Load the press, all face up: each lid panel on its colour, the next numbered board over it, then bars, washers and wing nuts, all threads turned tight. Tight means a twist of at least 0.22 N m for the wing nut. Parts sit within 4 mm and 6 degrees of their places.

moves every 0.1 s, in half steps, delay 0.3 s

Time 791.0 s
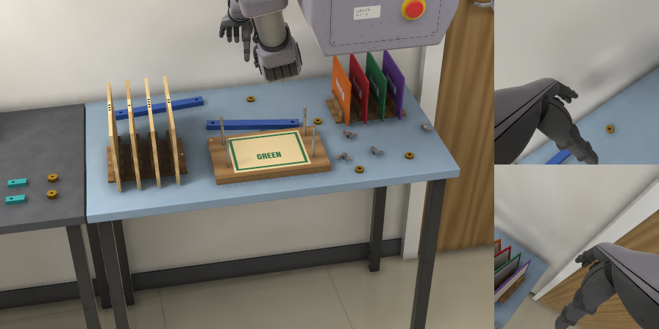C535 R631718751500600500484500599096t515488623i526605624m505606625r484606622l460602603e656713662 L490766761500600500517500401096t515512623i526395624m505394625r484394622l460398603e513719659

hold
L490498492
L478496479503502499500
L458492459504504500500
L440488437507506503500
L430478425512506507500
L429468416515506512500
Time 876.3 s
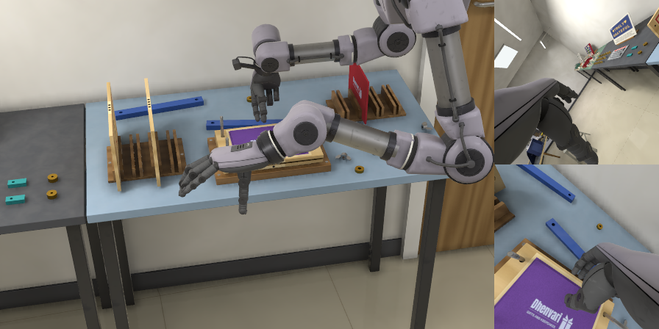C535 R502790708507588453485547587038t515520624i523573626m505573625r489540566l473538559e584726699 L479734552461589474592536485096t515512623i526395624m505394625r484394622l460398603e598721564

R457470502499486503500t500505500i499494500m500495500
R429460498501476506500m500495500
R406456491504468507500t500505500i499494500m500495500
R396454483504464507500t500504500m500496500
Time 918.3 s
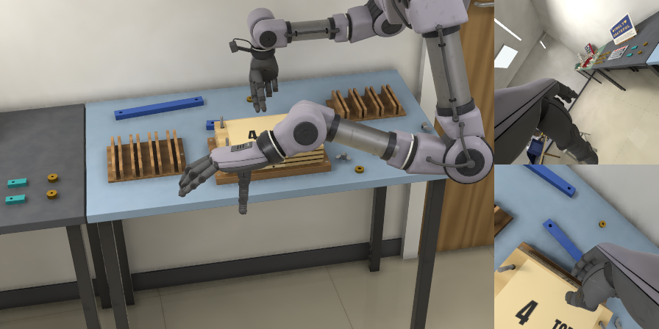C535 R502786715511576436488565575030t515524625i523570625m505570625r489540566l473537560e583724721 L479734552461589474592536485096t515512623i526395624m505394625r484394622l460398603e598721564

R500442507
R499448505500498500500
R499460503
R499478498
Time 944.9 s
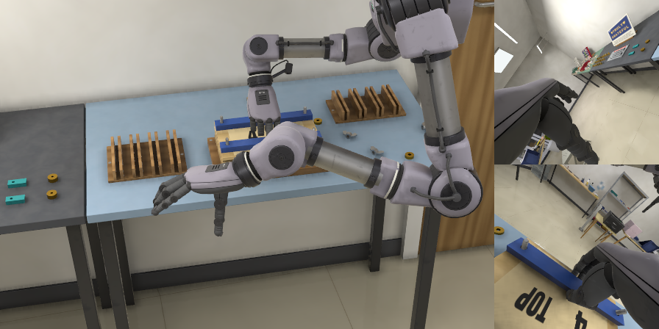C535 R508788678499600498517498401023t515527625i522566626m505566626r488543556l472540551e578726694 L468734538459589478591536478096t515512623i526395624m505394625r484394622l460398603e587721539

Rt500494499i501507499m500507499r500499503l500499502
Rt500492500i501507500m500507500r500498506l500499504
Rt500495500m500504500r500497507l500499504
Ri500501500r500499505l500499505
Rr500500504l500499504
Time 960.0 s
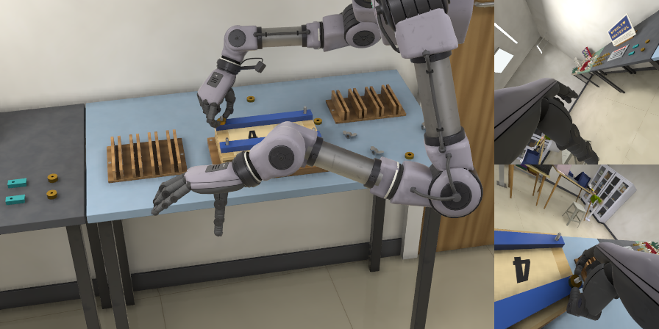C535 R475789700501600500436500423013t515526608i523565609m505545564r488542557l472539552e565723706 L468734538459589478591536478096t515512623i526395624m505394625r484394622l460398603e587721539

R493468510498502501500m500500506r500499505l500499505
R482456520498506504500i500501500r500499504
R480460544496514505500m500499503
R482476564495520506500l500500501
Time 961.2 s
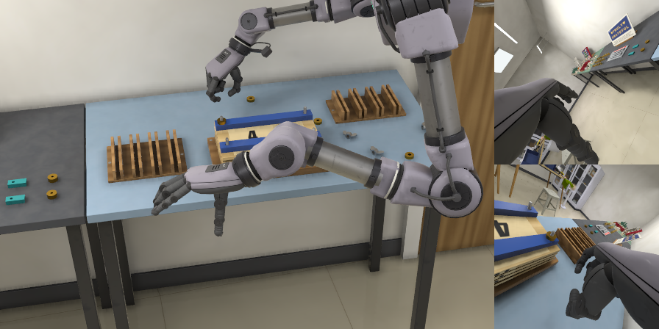C535 R477789731495600497415494447017t515524608i523568609m505544574r489540566l473537559e571713727 L468734538459589478591536478096t515512623i526395624m505394625r484394622l460398603e587721539

R541538588502530496500
R537530586501528494500
R529520568501520494500
R520512545502512496500
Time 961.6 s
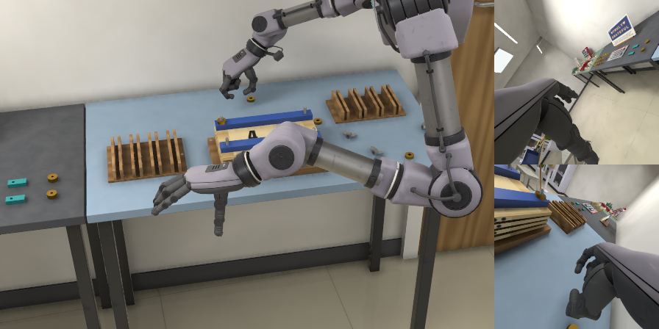C535 R487800752496600499405496468017t515524608i523568609m505544574r489540566l473537559e572709731 L468734538459589478591536478096t515512623i526395624m505394625r484394622l460398603e587721539

R509506523502506499500
hold
hold
hold
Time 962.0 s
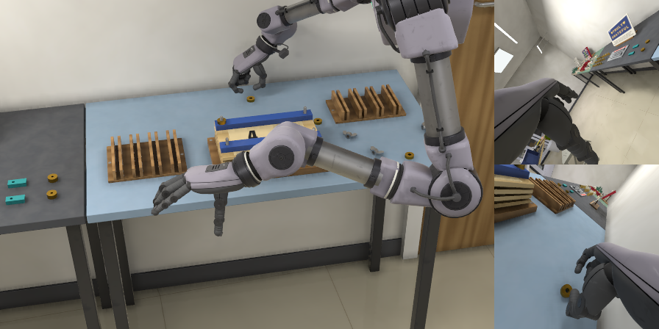C535 R493804765500600500402500481017t515524608i523568609m505544574r489540566l473537559e569707734 L468734538459589478591536478096t515512623i526395624m505394625r484394622l460398603e587721539

hold
hold
R502508499
R504516499
R504524499
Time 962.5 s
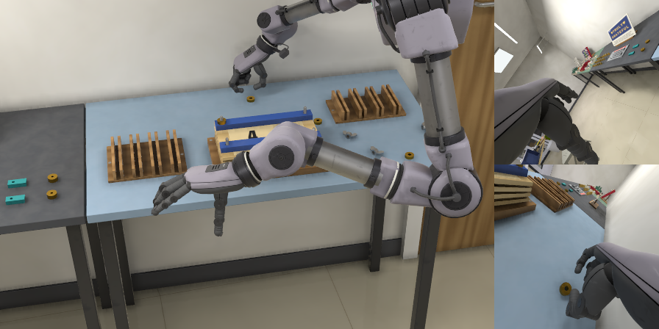C535 R493804765500600500402500481017t515524608i523568609m505544574r489540566l473537559e569707734 L468734538459589478591536478096t515512623i526395624m505394625r484394622l460398603e587721539

R506530501
R504530499
R503524500
R500516500
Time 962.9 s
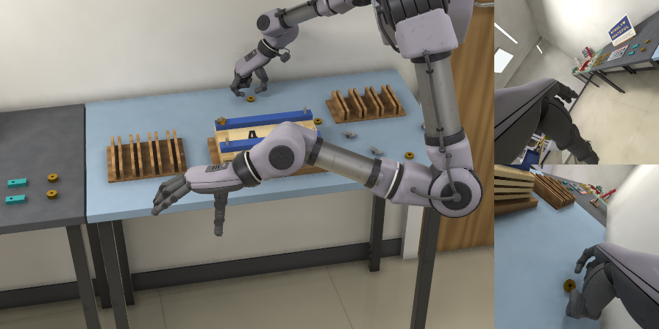C535 R493807765500600500402500481017t515524608i523568609m505544574r489540566l473537559e567708733 L468734538459589478591536478096t515512623i526395624m505394625r484394622l460398603e587721539

R500508500
R502504499
Rt500500501i500501501
Rt500501501i500499501
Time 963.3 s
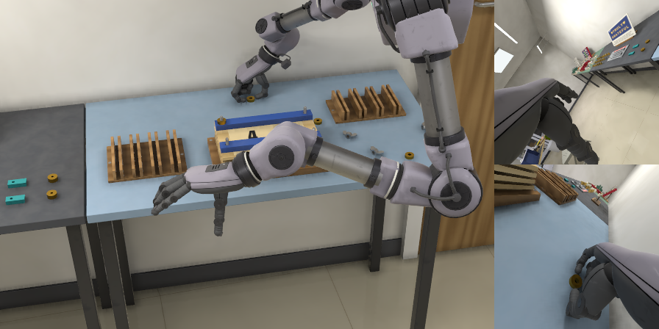C535 R494812765499600500402499481016t515524608i523568609m505544574r489540566l473537559e560709731 L468734538459589478591536478096t515512623i526395624m505394625r484394622l460398603e587721540

Rt500504501i499496501
hold
Rt500504500i500496500
Ri500495500
Rt500497500i500500501
Rt501500500i500498500m500500499r500500499l500500499
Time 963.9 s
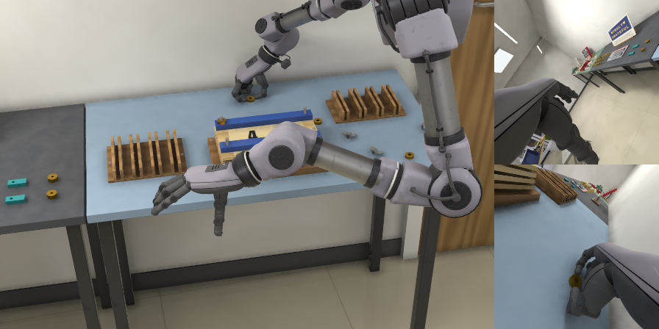C535 R494812765499600500402499481012t515527608i522565609m505544574r489540566l473537559e560709731 L468734538459589478591536478096t515512623i526395624m505394625r484394622l460398603e587721539

Rt501502499i500498499m500500497r500500497l500500497
hold
R503500498t500504499i500496499m500500497r500500497
R502494499m500500497r500500497l500500498
R500482500m500500497l500500498
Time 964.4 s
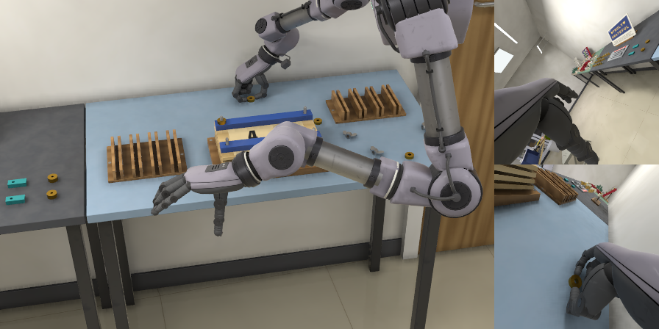C535 R494812765499600500402499481011t516527608i522563609m505544573r489540564l473537558e560709731 L468734538459589478591536478096t515512623i526395624m505394625r484394622l460398603e587721539

R498470501t501504500i500496499m500500497r500500497l500500498
R501468502m500500497r500501498l500501498
R500474500t501505499m500500497r500501498
R499486498
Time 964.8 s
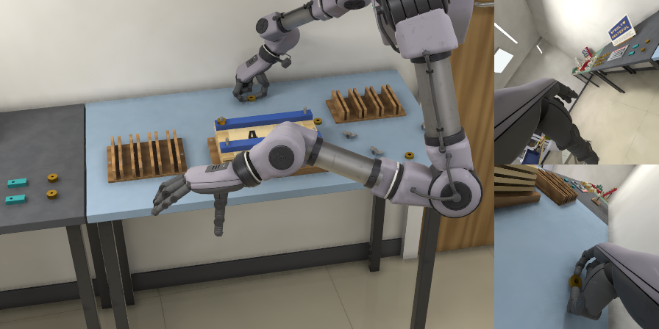C535 R494811765500600500402500481010t515528608i522562609m505544569r489540561l473537555e563709731 L468734538459589478591536478096t515512623i526395624m505394625r484394622l460398603e587721539

Ri500495498m500501498r500501499l500501499
hold
hold
R508496480500490500500
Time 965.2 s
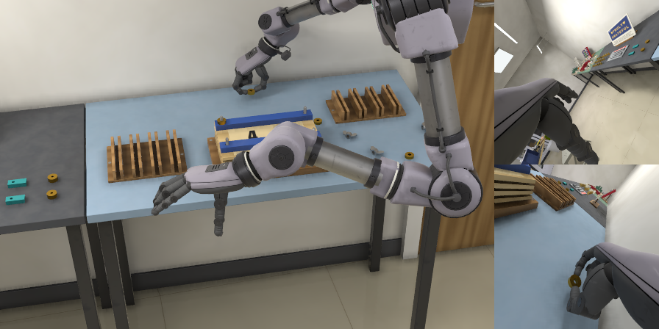C535 R494805765500600500402500481009t516529608i522562610m505544566r488541558l473538553e569707734 L468734538459589478591536478096t515512623i526395624m505394625r484394622l460398603e587721539

R516490457503478500500
R527480431503462500500
R536468413500448500500
R541458406499442498500
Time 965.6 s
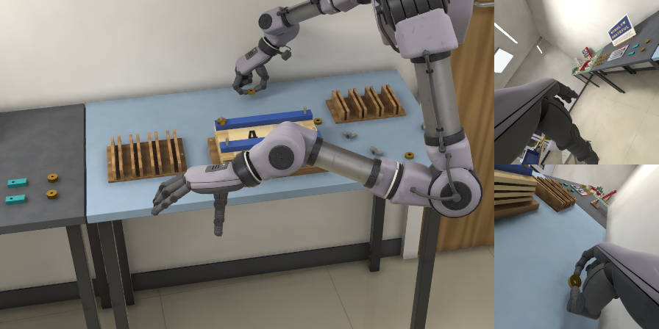C535 R494805765500600500402500480009t516529608i522562610m505545564r488542558l472539553e570707734 L468734538459589478591536478096t515512623i526395624m505394625r484394622l460398603e587721539

R544450407499438496500
R548444409498434497500
R551440409498432497500
R553440413496434495500
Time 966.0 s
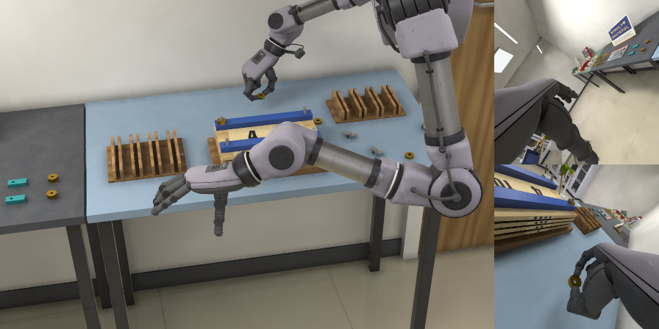C535 R501800749499600502413500451009t516529608i522562610m505545564r488542558l472539553e583703737 L468734538459589478591536478096t515512623i526395624m505394625r484394622l460398603e587721539

R556442413495434496500
R562454418496436498500
R568468427497438500500
R560484442497452500500
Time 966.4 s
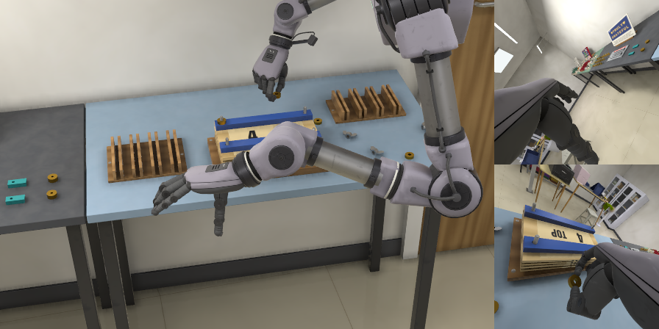C535 R513785726501600502452502412009t516529608i522562610m505545564r488542558l472539553e590694743 L468734538459589478591536478096t515512623i526395624m505394625r484394622l460398603e587721539

R545494463497468500500
R522500482497484500500
R506500495
hold
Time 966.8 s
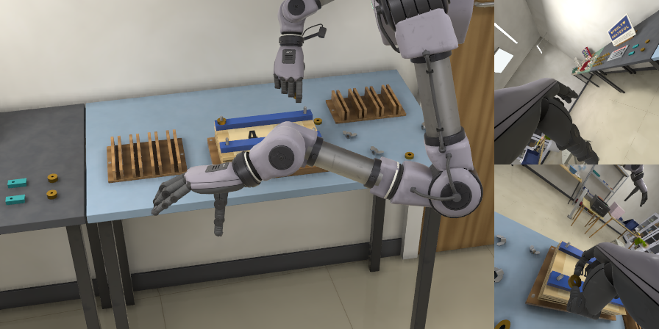C535 R526778711500600501494501400009t516529608i522562610m505545564r488542558l472539553e595691743 L468734538459589478591536478096t515512623i526395624m505394625r484394622l460398603e587721539

hold
R502510503
R504520505
R504524502
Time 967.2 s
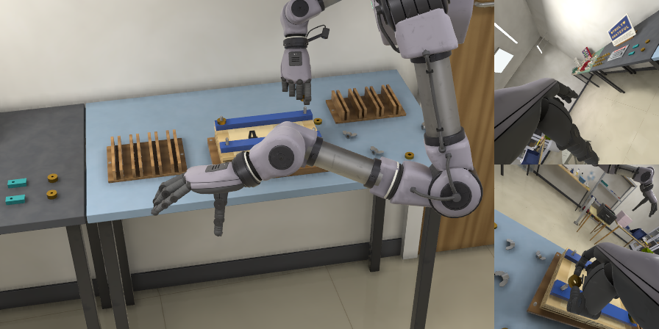C535 R529778708500600500501500400009t516529608i522562610m505545564r488542558l472539553e596692742 L468734538459589478591536478096t515512623i526395624m505394625r484394622l460398603e587721539

R502524499
R498518497
R496514495
R499516498t500504499
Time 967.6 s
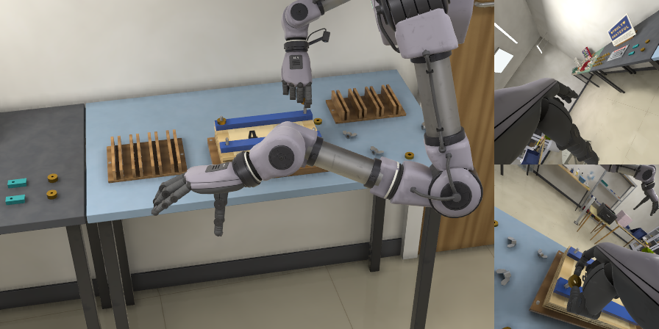C535 R530781709500600500501500400009t516529608i522562610m505545564r488542558l472539553e597695739 L468734538459589478591536478096t515512623i526395624m505394625r484394622l460398603e587721539

R500520500
R500518500
R502514499
R501508502
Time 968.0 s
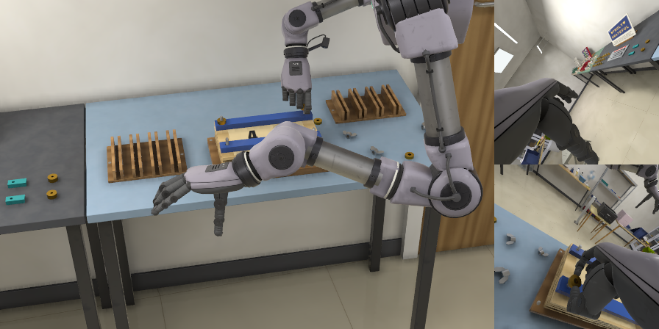C535 R530785708501600500501500400009t515529608i522561610m505545564r488542558l472539553e597700735 L468734538459589478591536478096t515512623i526395624m505394625r484394622l460398603e587721540

hold
hold
hold
Rt500503499i500497499
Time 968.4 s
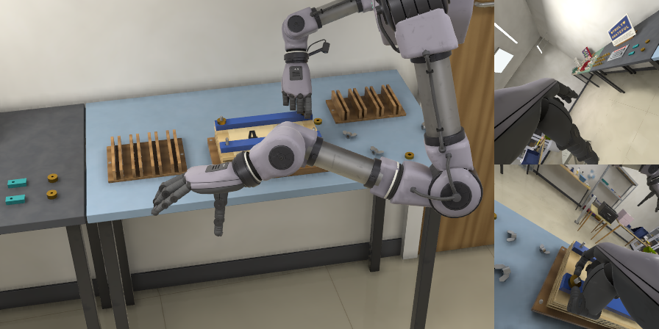C535 R530789708501600500501500400009t515529608i522561610m505545564r488542558l472539553e597702732 L468734538459589478591536478096t515512623i526395624m505394625r484394622l460398603e587721539

Rt500501500i500499500
Rt500499500i500501500
hold
Rt500499500
Rt500499500i500501500
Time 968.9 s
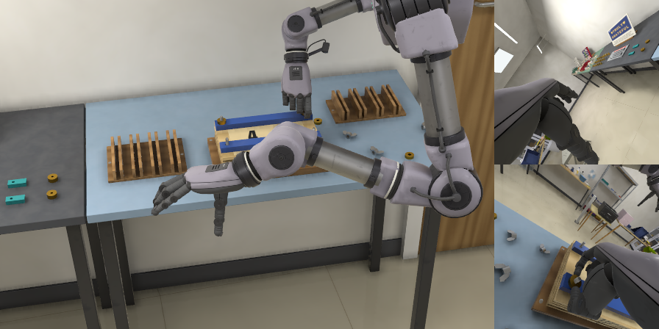C535 R530789708501600500501500400010t515528608i522562610m505545564r488542558l472539553e597702732 L468734538459589478591536478096t515512623i526395624m505394625r484394622l460398603e587721539

Rt500498500
Ri500501500
R500498500i500502500m500500501r500500501l500500501
R500492500t501497500i501505500m500499505r500499504l500499503
R500482500500498500500t501499500m500500506r500499505l500499504
R499466506503496493500m500500506r500499505l500499504
R498452514505492487500m500500505r500499504l500499504
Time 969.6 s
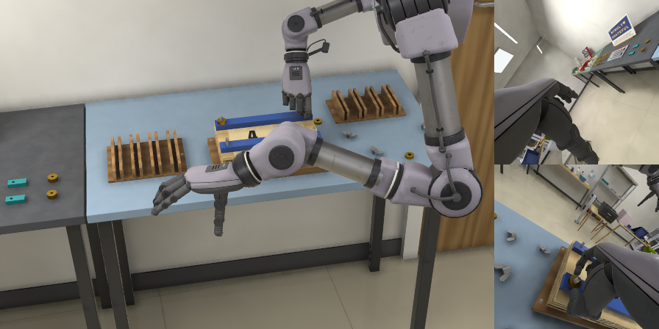C535 R530788708501600500501500400014t515525608i522564610m505545565r488542558l472539553e597702732 L468734538459589478591536478096t515512623i526395624m505394625r484394622l460398603e587721539

R496454532507488475500r500499503
R497472554509486469500
R504506571509490471500m500500501r500500501
R517538579509494481500
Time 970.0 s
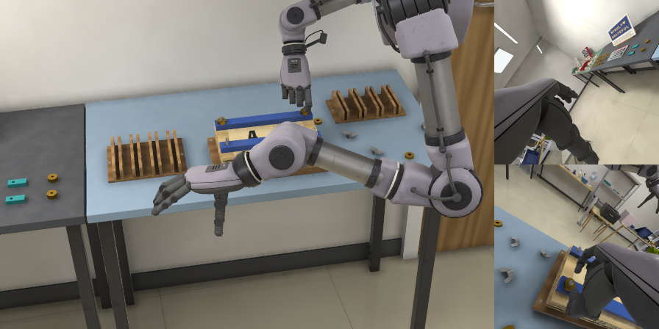C535 R530781710505600502504502400017t515524608i523569610m505544572r489540564l473538558e595698737 L468734538459589478591536478096t515512623i526395624m505394625r484394622l460398603e587721539

R533558567506500498500
R543570550503506515500
R542578534497512527500
R531576519489514533500
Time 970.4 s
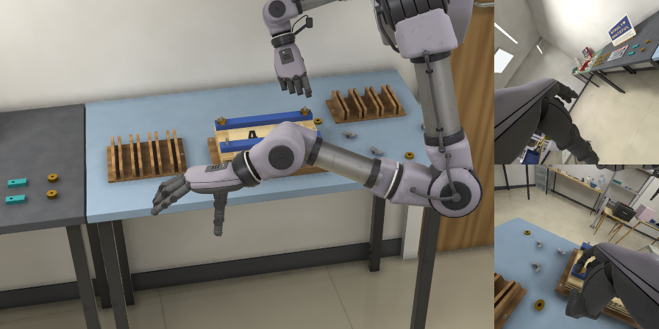C535 R532782724524597509512507401017t516524608i523569610m505544574r489540566l473537559e586700738 L468734538459589478591536478096t515512623i526395624m505394625r484394622l460398603e587721539

R516562508487510527500
R507546500490506517500
R500522497494502509500
hold
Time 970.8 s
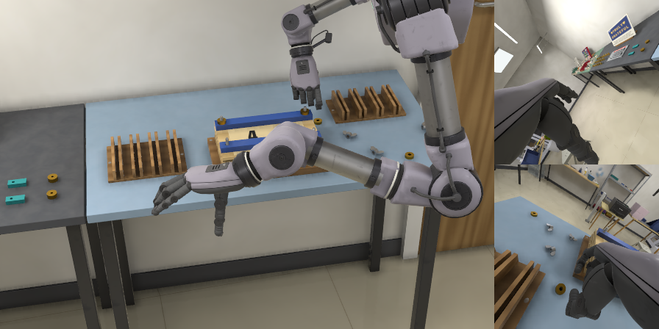C535 R539796732511599507505506400017t516524608i523569610m505544574r489540566l473537559e591699738 L468734538459589478591536478096t515512623i526395624m505394625r484394622l460398603e587721539

R498500501
R500500500
hold
R500506500
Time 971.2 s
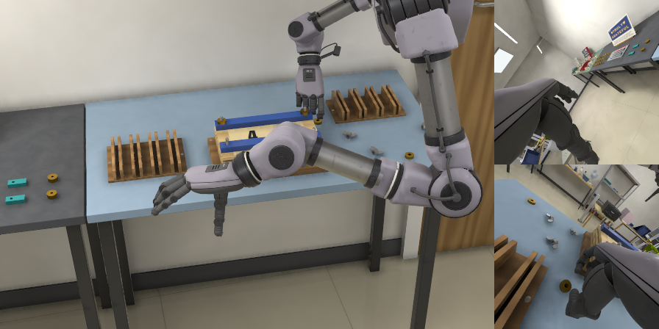C535 R540804732500600500501500400017t516524608i523569610m505544574r489540566l473537559e591701736 L468734538459589478591536478096t515512623i526395624m505394625r484394622l460398603e587721539

R502516499
R503526498
R504530499
R501528502
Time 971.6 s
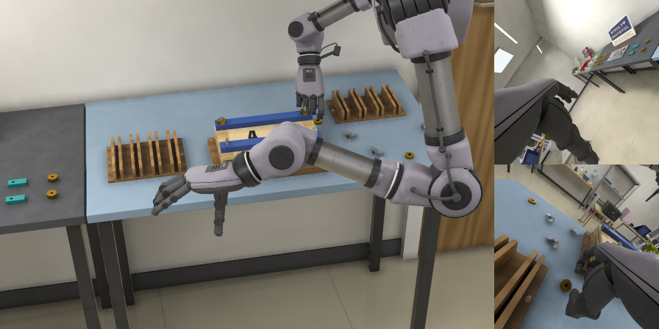C535 R540804732500600500501500400017t516524608i523569610m505544574r489540566l473537559e591702735 L468734538459589478591536478096t515512623i526395624m505394625r484394622l460398603e587721539

R500524500
R500516500
R502508499
R501506502
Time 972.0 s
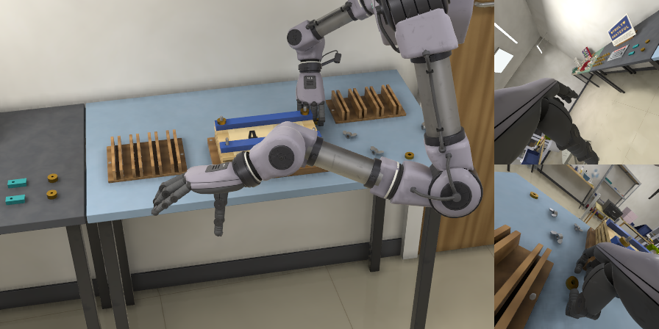C535 R541810732500600499501499400017t516524608i523569610m505544574r489540566l473537559e588706731 L468734538459589478591536478096t515512623i526395624m505394625r484394622l460398603e587721540

hold
Rt500503501i500497501
Rt500504501i500496501
Ri500496501
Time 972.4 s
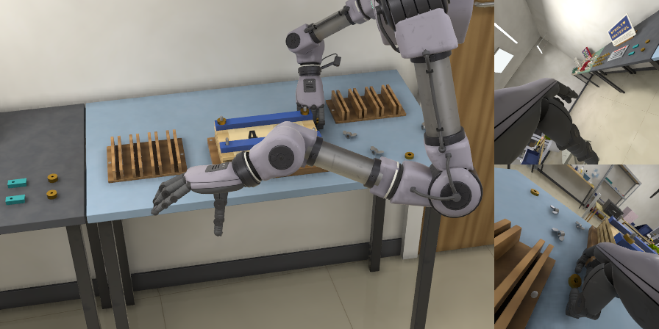C535 R540812732500600499501499400017t516525608i523569609m505544574r489540566l473537559e587708730 L468734538459589478591536478096t515512623i526395624m505394625r484394622l460398603e587721540

Ri500496500
Ri500496500
Rt500502500i500496500
Rt500498500i500499500
